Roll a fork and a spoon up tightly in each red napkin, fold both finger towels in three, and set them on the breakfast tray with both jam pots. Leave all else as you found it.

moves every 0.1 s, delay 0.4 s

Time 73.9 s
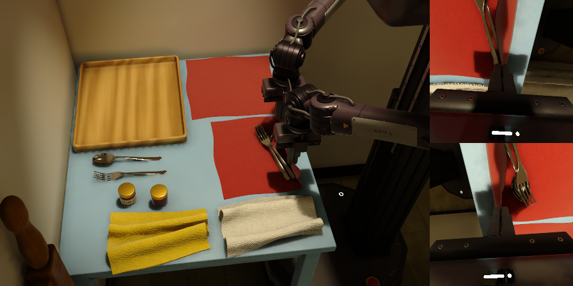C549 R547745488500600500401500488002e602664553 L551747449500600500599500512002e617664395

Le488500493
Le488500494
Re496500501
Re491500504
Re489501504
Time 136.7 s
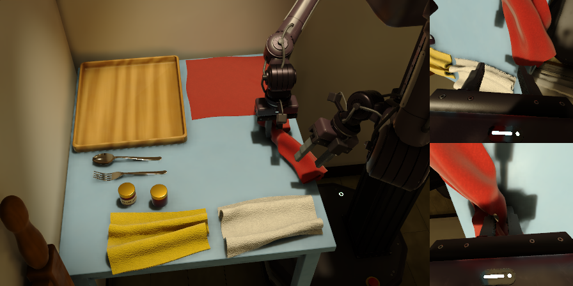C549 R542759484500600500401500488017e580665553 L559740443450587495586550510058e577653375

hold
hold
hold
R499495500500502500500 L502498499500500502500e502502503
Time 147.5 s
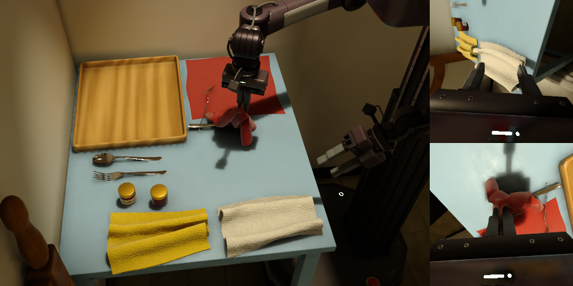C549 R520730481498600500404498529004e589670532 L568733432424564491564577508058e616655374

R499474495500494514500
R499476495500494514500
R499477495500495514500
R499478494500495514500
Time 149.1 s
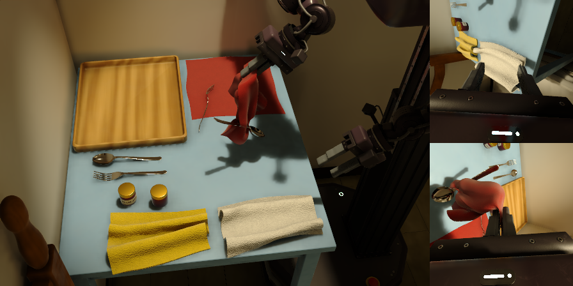C549 R518694472428569492431428503004e531635557 L568733432424564491564577508058e616655374

hold
hold
hold
hold
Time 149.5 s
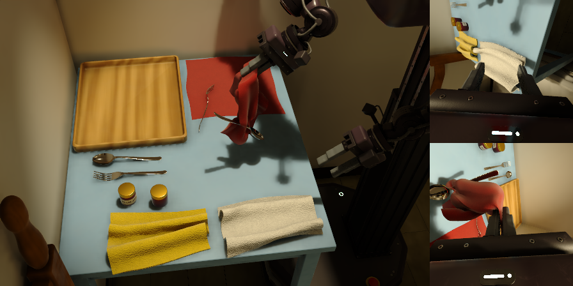C549 R518692471424564491435424501004e529634555 L568733432424564491564577508058e616655374

hold
hold
hold
hold
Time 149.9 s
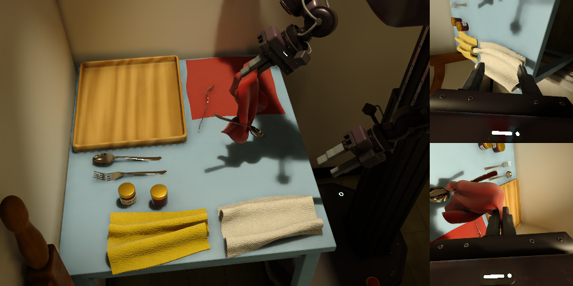C549 R518692471424564491435424501004e529634555 L568733432424564491564577508058e616655374

hold
hold
hold
hold
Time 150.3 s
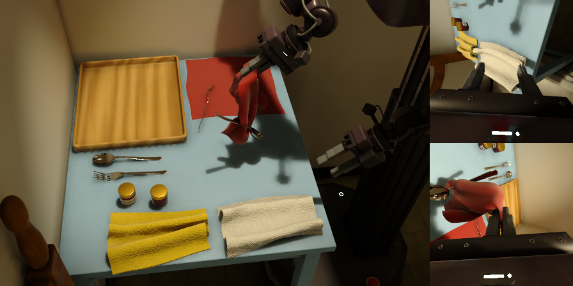C549 R518692471424564491435424501004e529634555 L568733432424564491564577508058e616655374

hold
hold
hold
hold
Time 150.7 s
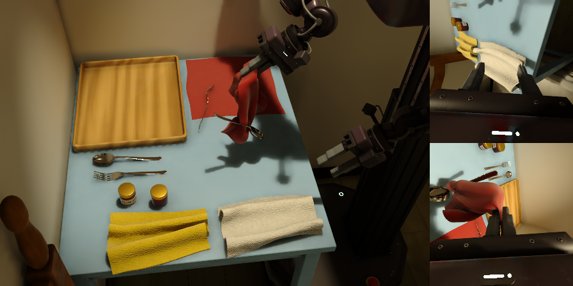C549 R518692471424564491435424501004e529634555 L568733432424564491564577508058e616655374

hold
hold
hold
hold
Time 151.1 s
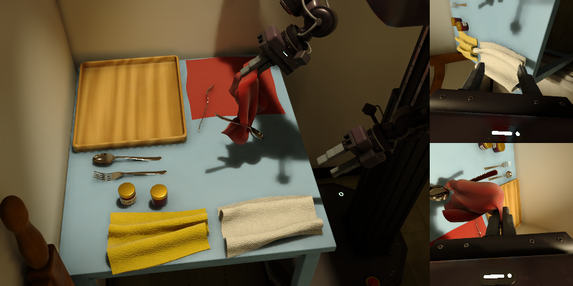C549 R518692471424564491435424501004e529634555 L568733432424564491564577508058e616655374

hold
hold
hold
hold
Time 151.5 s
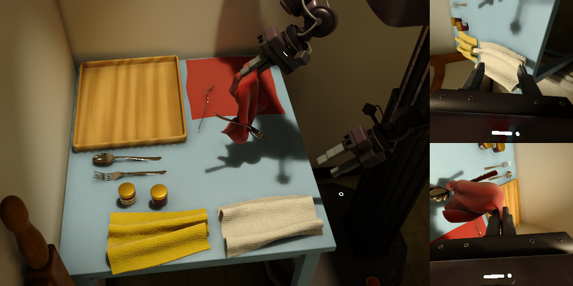C549 R518692471424564491435424501004e529634555 L568733432424564491564577508058e616655374

R501504500
R501509500
R499513500
R499517499
R498518499500500499500
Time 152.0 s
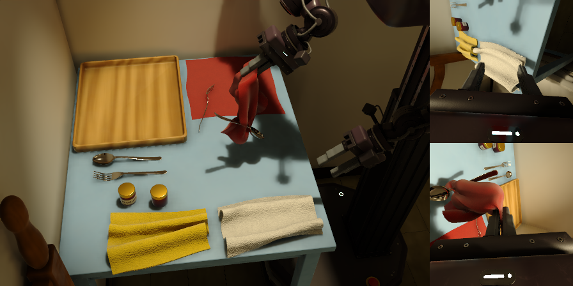C549 R518692471424564491435424501004e529634555 L568733432424564491564577508058e616655374

R497518499
R496518499500500499500
R496517498500500499500
R495517498500500498500
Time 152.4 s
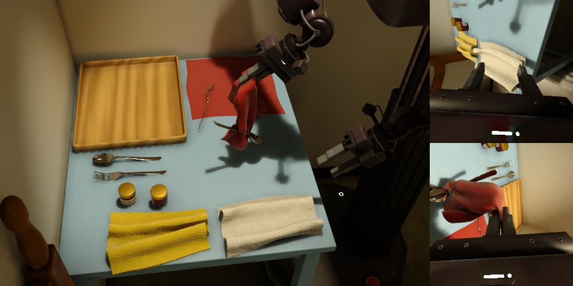C549 R517698471424564491435424501004e526632550 L568733432424564491564577508058e616655374

R495516499
R494515499500500499500
R493515499500500498500
R492514498
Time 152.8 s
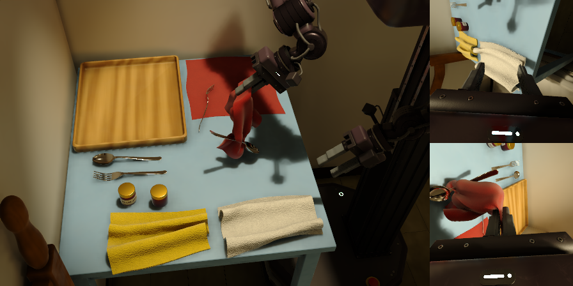C549 R515707470425566492434425501004e523631545 L568733432424564491564577508058e616655374

R490514498500500498500
R488514498500500497500
R487513497500499497500
R486512497500499497500
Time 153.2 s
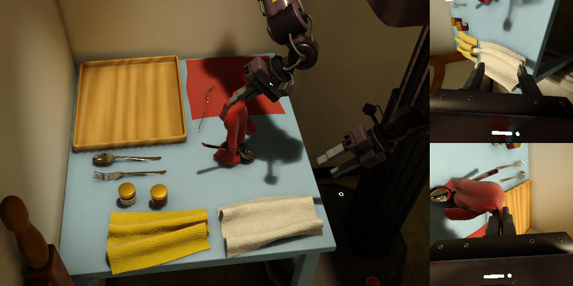C549 R511715469427568492432427501004e522630541 L568733432424564491564577508058e616655374

R486511498500500497500
R487510498500500497500e499498493
R487510497500500498500
R486509497500500498500
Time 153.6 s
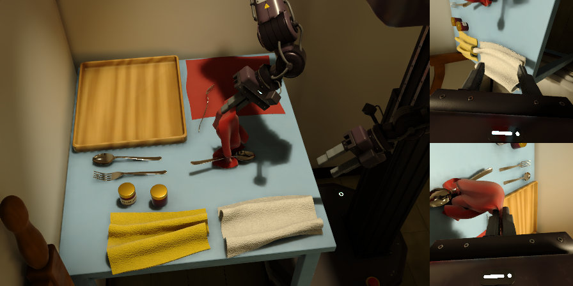C549 R506720467429570492430429500004e521628538 L568733432424564491564577508058e616655374

R486509497500500497500
R486508497500500497500
R486507497500500497500
R488505498
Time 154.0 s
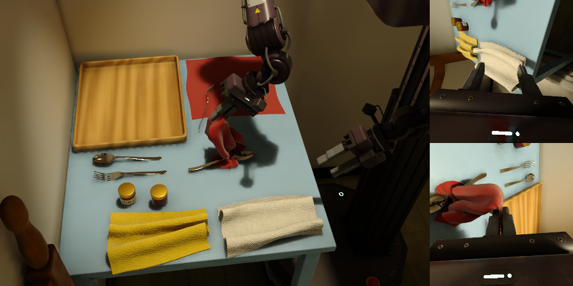C549 R500725466432573492427432500004e520627535 L568733432424564491564577508058e616655374

R492503499500500499500
R496501500
hold
R501499501500500500500
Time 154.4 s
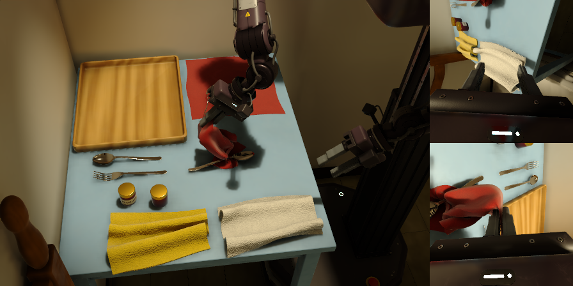C549 R493729464435576492424435500004e520628533 L568733432424564491564577508058e616655374

hold
hold
hold
hold
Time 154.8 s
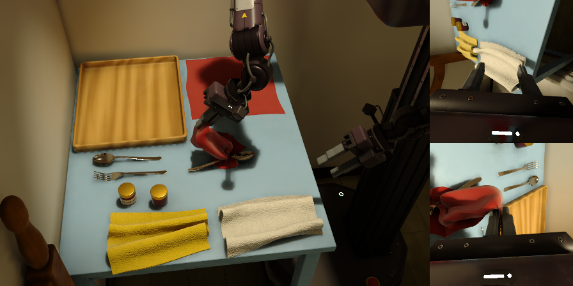C549 R490730464436576493423436500004e520628533 L568733432424564491564577508058e616655374

R500500501499500499500 L499500502503497500500
R500501501498499498500 L497501505506495499500e504500501
R500502502497499497500 L494502507509493497500e508499502
R500502502496499497500 L492503509511490497497e510499503
R499502502496499496500 L490503509512489497500e510500505
R499503502496499496500 L490503510512489497500e509501505
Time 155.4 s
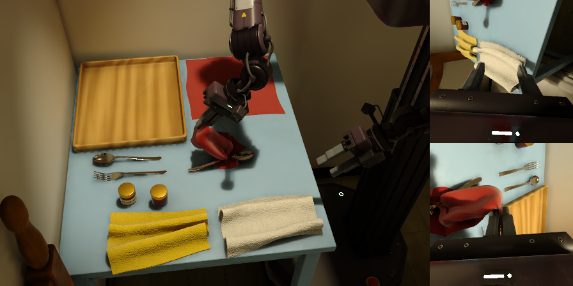C549 R490730464437577492423437500004e520628533 L567733432424565491564576512058e616655374

R500503502495499496500 L489503510512488497500e504502506
R500503502495499496500 L489504510512488497500
R499502502495499496500 L488504510512488497500
R499502501495499496500 L488504510512488497500
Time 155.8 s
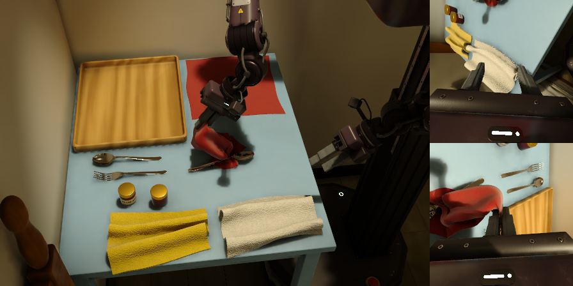C549 R490732464441580487419441503004e519626535 L563735435429570491564569534056e620655376

R499502501496499496500 L487504510511488497500
R500503502496499496500 L487505510511488497497
R500503502495499496500 L487505510511487498500
R499503502495499496500 L487504510510487498500
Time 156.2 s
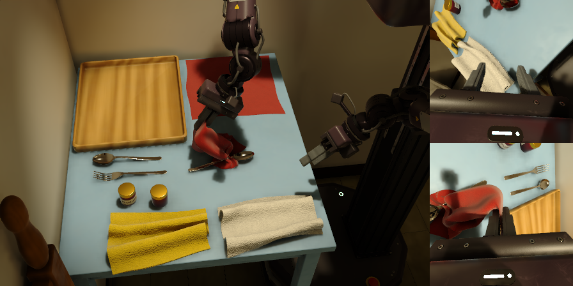C549 R489733465446582480416446506004e519624538 L558736440434574492558558557055e621656379

R499502502496499496500 L486504511510488497500
R500502502496499496500 L485505511510488497500
R500502502495499496500e503503509 L485505510510487498500
R500503502495499496500 L486505510510487498500
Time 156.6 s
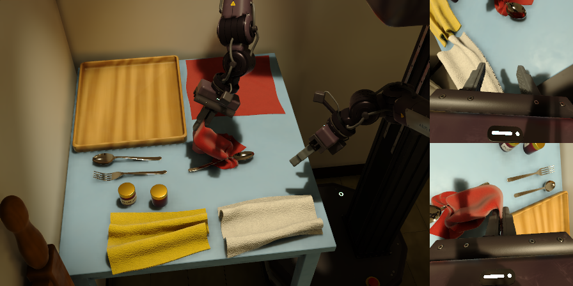C549 R489735465452584474413452508004e519623541 L552739444438578492547545576055e620659383

R500502501495499496500e505506509 L486505511510487498500
R499502501496499496500 L485505511509487498500
R499503502496499496500 L484505510508486497500
R499502501495499496500 L483506510508486496500
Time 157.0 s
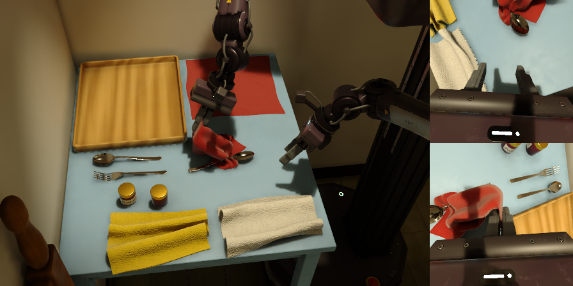C549 R488736466457584468410458509004e520624545 L546741448442581493534533588052e619662389

R500502501495499496500 L482506510507486496500
R500502501496499496500 L482506510507485496500e488508524
R500502501496499496500 L482506510507485496500
R500502501496499496500 L482507510506485496500
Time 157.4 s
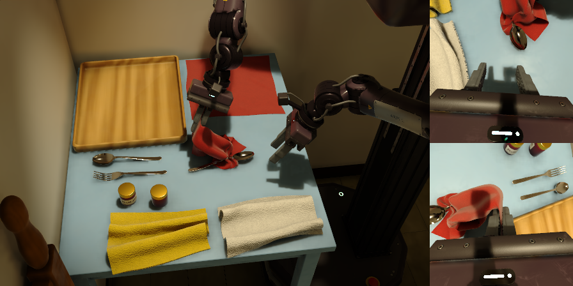C549 R487737467463585462407464510004e521625548 L539744452447584492516519597052e618665396

R500502501496499496500 L482507511506485495500
R500502501496499497500 L483506510505486495500
R500501501496499497500 L486504508504488496500
R501501500 L490503506503491498500
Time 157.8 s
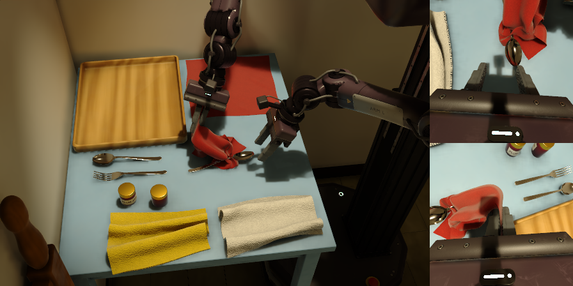C549 R487739467470584455405472511004e522626550 L529747458455589490491507599052e614668407

R501500499499500499500 L496502503502496499500
R501499499
L501499499
hold
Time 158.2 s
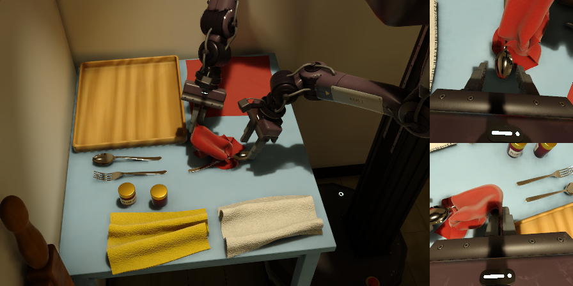C549 R486740468474583450403477511004e523627551 L522750462463592488472501596052e607669419

hold
hold
R501499499 L501499499
R501499498
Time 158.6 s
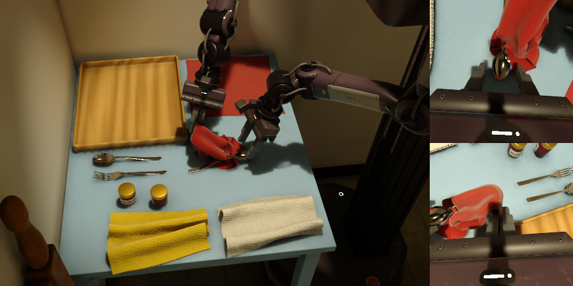C549 R486740468475582449403478512004e523627551 L521750462464593489470500595052e606669421

L501499498
hold
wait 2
L500502500
L500505500
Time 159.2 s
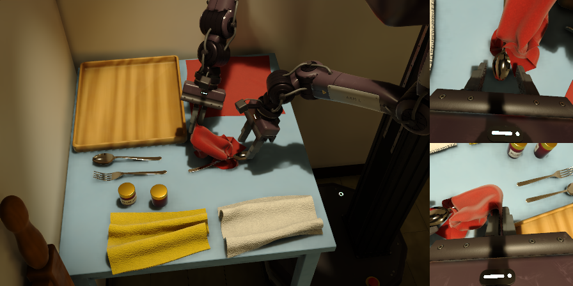C549 R486740467475582449403478512004e523627551 L521750462464593489470500595052e606669421

L499508499
L498510498500499500497
L498510498
L499510499
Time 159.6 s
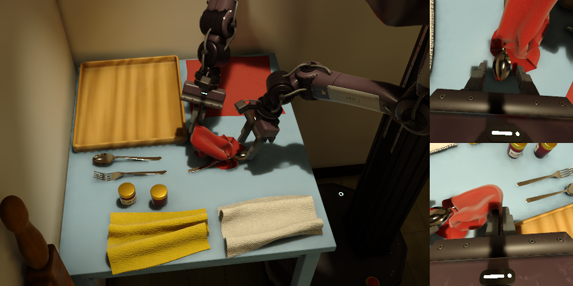C549 R486740467475582449403478512004e523627551 L521751462464593489470500595052e606669421

L499508499
L499506499
L500503499
hold
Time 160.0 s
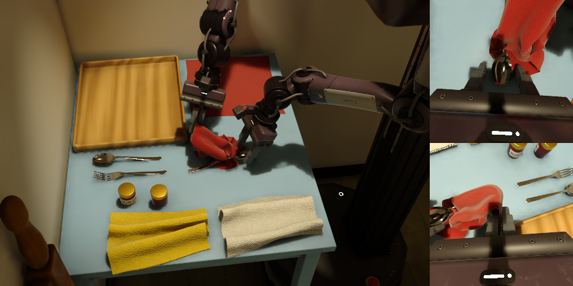C549 R486740468475582449403478512004e523627551 L520755462464593488469500595052e605669423

hold
hold
hold
hold
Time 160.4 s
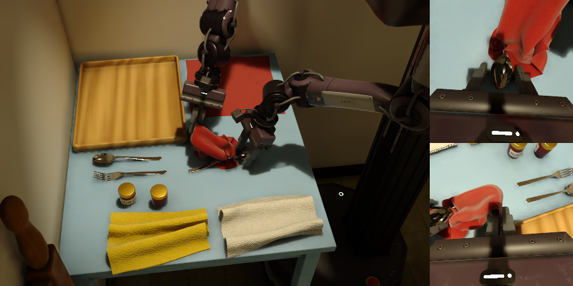C549 R486740468475582449403478512004e523627551 L519758462464593488469500595049e604669424

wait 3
L501499499500500500497
hold
hold
L501500499
L501500499500500500497
L501499499500500500497
L501499500500500500497
L501500500500500500497
L501499500500500501497
L500499499501500501497
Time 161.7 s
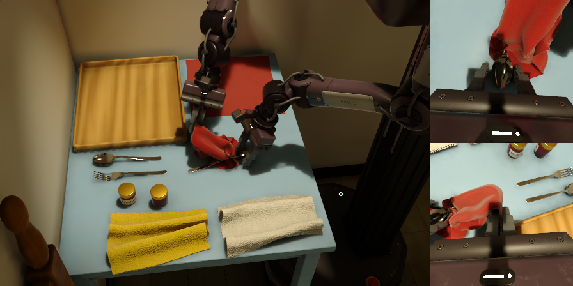C549 R486740468475582449403478512004e523627551 L519758461464593488469500595045e604669424

L501500499501500500497
L501500499500500500497
L501499500500501500497
L501499500500501500497
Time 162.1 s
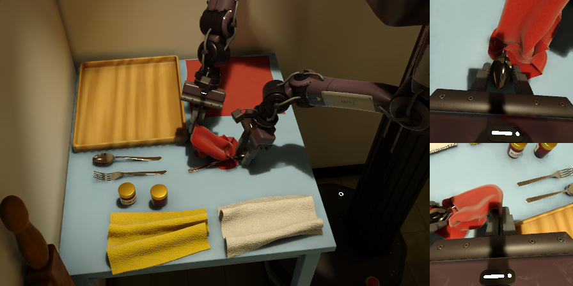C549 R486740468475582449403478512004e523627551 L519758461464593488469500595039e604669424

L501500499500500500497
L501500499500500500497
L501499499500500500497
L501499499500500500497
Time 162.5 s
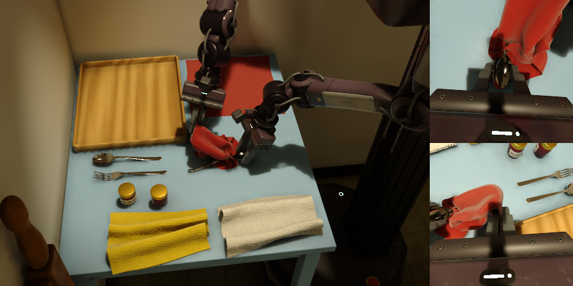C549 R486740467475582449403478512004e523627551 L519758461464593489470500595033e604669424

L501499500500500500497
L501500500500500500497
L501499500500500500497
L501499499500500500497
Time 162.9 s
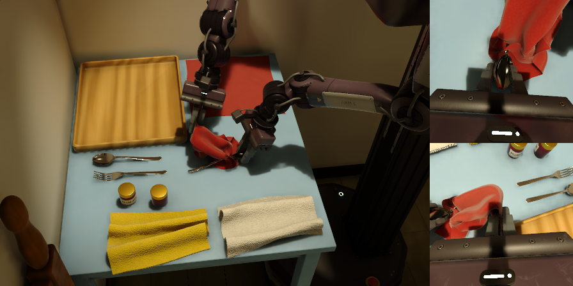C549 R486740468475582449403478512004e523627551 L519758461464593489470500595027e604669423

L501499499500500500497
L501500499500500500497
L501500500500500501497
L501500500500500501497
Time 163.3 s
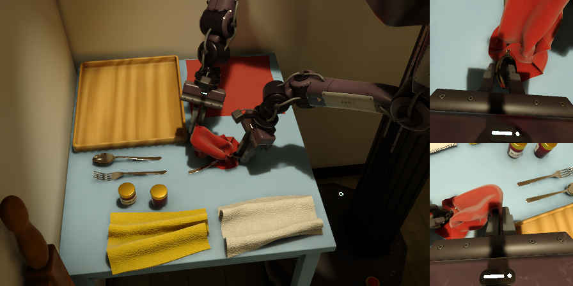C549 R486740467475582449403478512004e523627551 L519758461464593489470500595021e604669424

L501500499500500500497
L501500499500500499497
L501500499500500500497
L501501500500500500500
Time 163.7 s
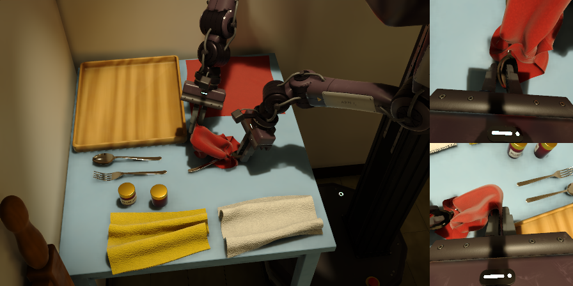C549 R486740467475582449403478512004e523627551 L519758461464593489470500595015e604669424

L502501500500500500497
hold
L502502499
hold
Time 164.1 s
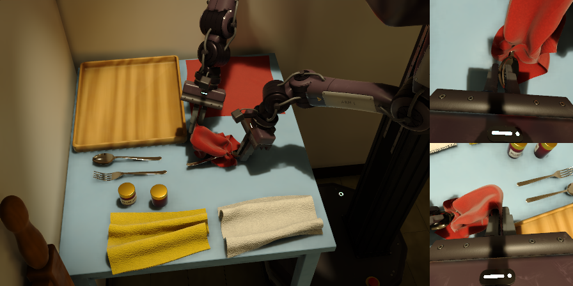C549 R486740467475582449403478512004e523627551 L519757461464593489470500595010e604669423

L502502499500500499497
hold
hold
L502504498
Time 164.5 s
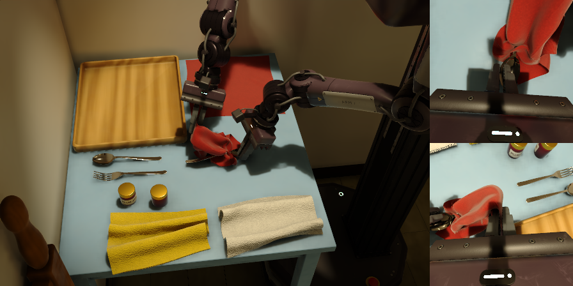C549 R486740467475582449403478512004e523627551 L519757461464592489470500595006e605669423

hold
R500499499 L502504498499500500506
R498499497501501502500
R496499495502501503500 L502504498499500499500
R494498494503502504500
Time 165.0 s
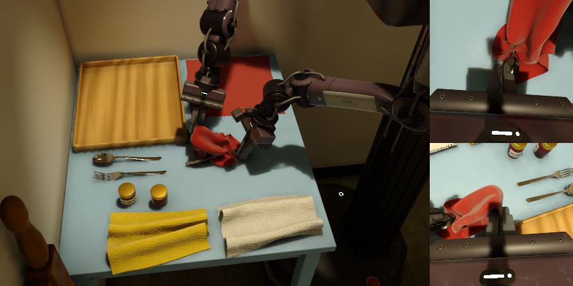C549 R486740468475582449403478512004e523627551 L519757462464593489469499595004e605669423

R492498493504502505500
R493498492504502505500 L502502499499500499506
R493498493504502505500
R493498493504502505500
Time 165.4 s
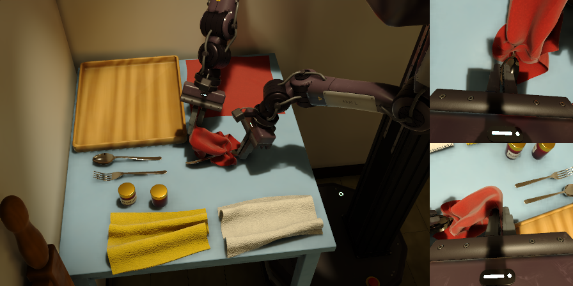C549 R485740466472583451404474512004e523627549 L519757462464592489469499595005e605669423

R492498493504502505500
R492498493504502505500
R493498493504502505500
R493498493504502506500
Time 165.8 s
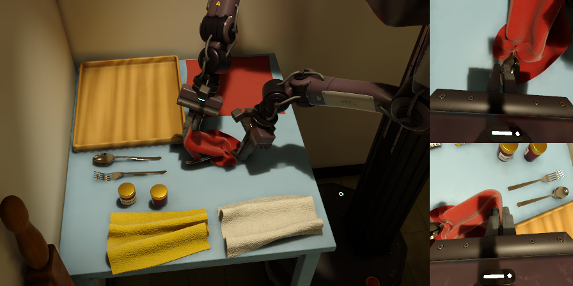C549 R481739463464583457407467513004e522628546 L519757461464593489469500595005e604669424

R492498493503502506500 L502501499
R492498493503502505500
R492498493504502505500
R492497492504502505500
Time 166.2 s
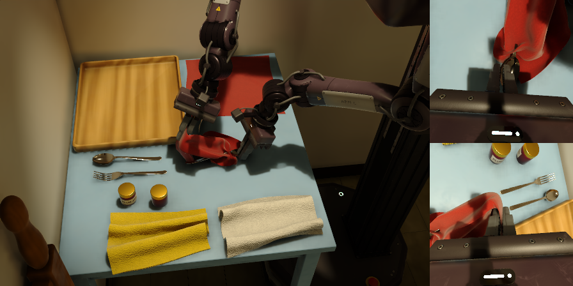C549 R477739460457582463410459514004e521629541 L519757461464593489469500595005e604669424

R493497493503502505500
R495497495502502504500
R496498497
R497498498500501501500
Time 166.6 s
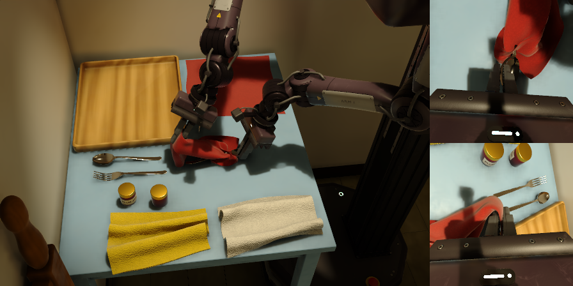C549 R474739457450581469414451513005e521630536 L519757462464593489469500595005e604669424

hold
hold
hold
hold
